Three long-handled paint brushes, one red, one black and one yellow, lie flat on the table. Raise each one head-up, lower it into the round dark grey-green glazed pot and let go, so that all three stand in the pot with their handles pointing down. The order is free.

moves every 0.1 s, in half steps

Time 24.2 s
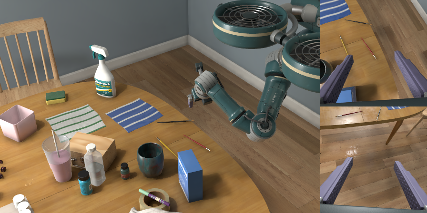C535 R609755673429570496483488598080e697737655 L526737595500576565596483520080e567721532

L500500500500500500460
L502510512496496500460
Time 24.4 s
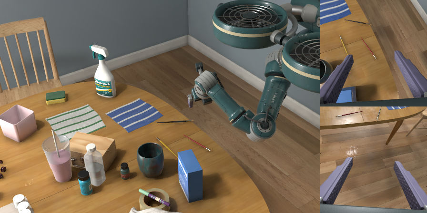C535 R609755673429570496483488598080e697737655 L526738595500576565596483520080e567721532

L507526530492490500460
L509552552482478498500
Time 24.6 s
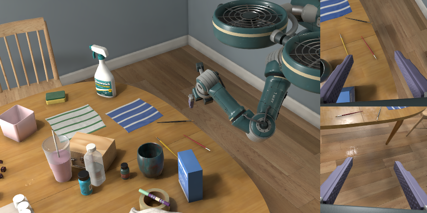C535 R609755673429570496483488598080e697737655 L526740598498578563596483523080e566721532

L512572566474466499500
L514586572470460501460
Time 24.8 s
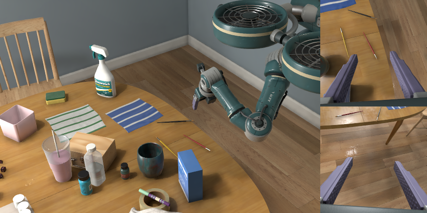C535 R609755673429570496483488598080e697737655 L528748605491584553592486538058e565721533

L514590572472458503464
L512590562476460503500e439490540
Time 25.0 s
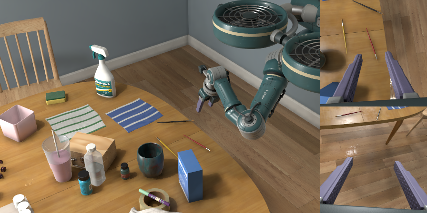C535 R609755673429570496483488598080e697737655 L529757612484589544586491550040e560720535

L509588552480462505500e439494550
L507584538482466504500e447502555
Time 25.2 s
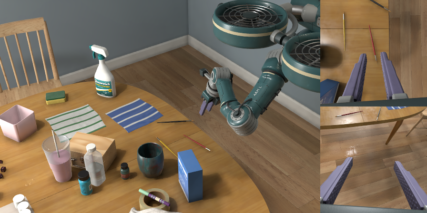C535 R609755673429570496483488598080e697737655 L530766617478591535579496561026e554719540

L505576526486476504500e473518547
L502570516492486504500e497526532
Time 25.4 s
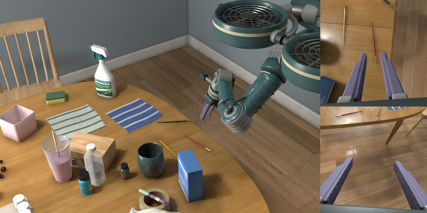C535 R609755673429570496483488598080e697737655 L530773619474592529574500567026e550721545

L502548510
L502524504
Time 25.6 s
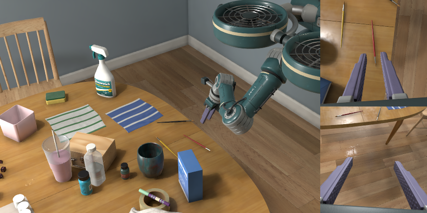C535 R609755673429570496483488598080e697737655 L531777620473592529574500568026e551723547

hold
hold
hold
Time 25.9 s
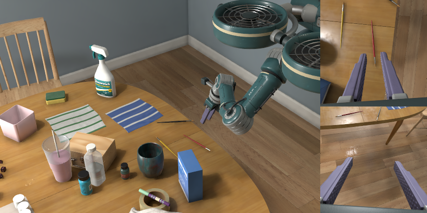C535 R609755673429570496483488598080e697737655 L531777620473592529574500568026e551724547

R500502500 L500502500
R500512500e500512500 L500512498e500512500
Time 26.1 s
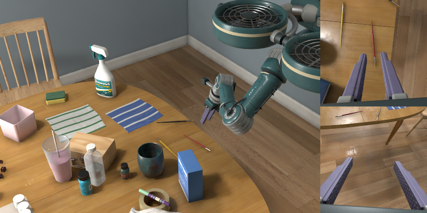C535 R609755673429570496483488598080e697737655 L531777620473592529574500568026e551724547

R500528500e500530500 L500528498e500528500
R500546500e500544500 L500546498e500544500
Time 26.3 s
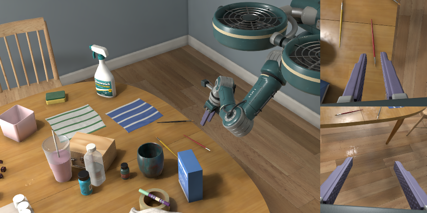C535 R609759673429570496483488598080e697739655 L531781620473592529574500568026e551726547

R500558500e502550496 L500558500e502552502
R500558500e502550496 L500558500e502552502
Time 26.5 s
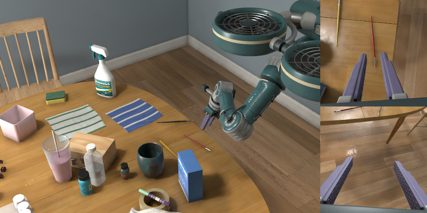C535 R609765673429570496483488598080e698744654 L531787620473592529574500568026e552731547

R500552500e502548498 L500552502e502550502
R500544500e500546500 L500544502e500546500
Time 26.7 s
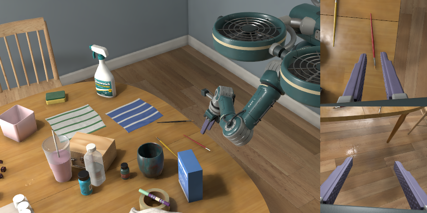C535 R609770673429570496483488598080e698748654 L531791620473592529574500568026e552736547

R500544500e500546500 L500544500e500546500
R500546500e500546500 L500546500e500546500
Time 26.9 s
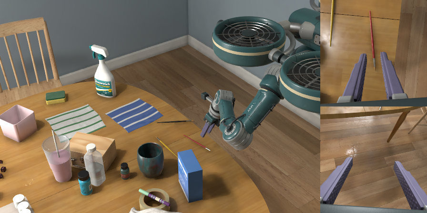C535 R609773673429570496483488598080e698753654 L531795620473592529574500568026e552740547

R500546500e500546500 L500548500e500546500
R500538500e498544504 L500538500e496542500
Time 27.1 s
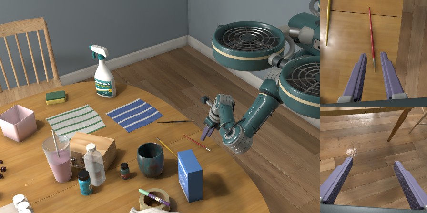C535 R609778673429570496483488598080e698757654 L531800620473592529574500568026e552744547

R500522500e496534506 L500522500e496532500
hold
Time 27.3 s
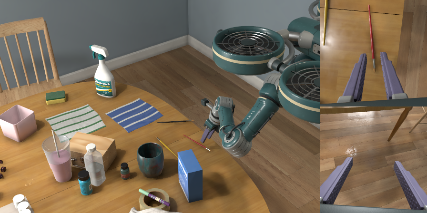C535 R609780673429570496483488598080e697761654 L531802620473592529574500568026e551748547

hold
hold
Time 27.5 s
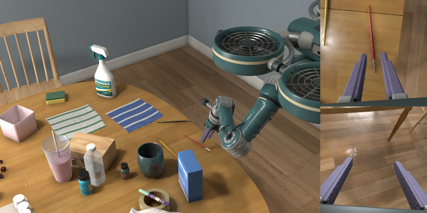C535 R609780673429570496483488598080e697761655 L531802620473592529574500568026e551748547

hold
hold
L500528498
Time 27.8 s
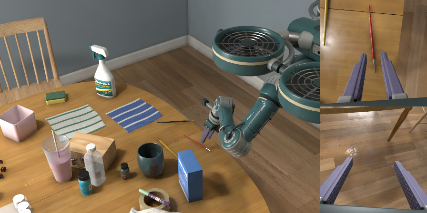C535 R609780673429570496483488598080e697761655 L531802620473592529574500568026e551748547

L498552496500500498500
L500560496
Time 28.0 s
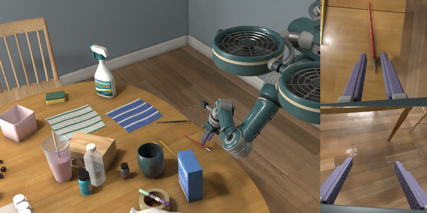C535 R609780673429570496483488598080e697761655 L531806619474592529574500568026e553750547

L500544498500500500474
L500524500
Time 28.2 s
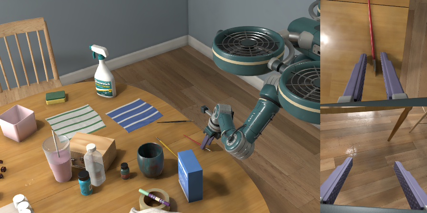C535 R609780673429570496483488598080e697761655 L531811619474592528574500568026e554751547

L500510500
hold
